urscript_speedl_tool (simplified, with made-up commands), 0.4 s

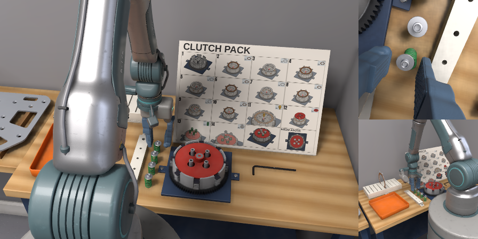R -77 715 760, 0 100 -1, -99 0 14, 34. Camera 754, 0 64 77, 100 0 0

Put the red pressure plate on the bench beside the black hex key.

speedl(in_tool([0.026, -0.032, -0.163, 0.14, 0.11, -0.23]), a=5)
rq_move(167)
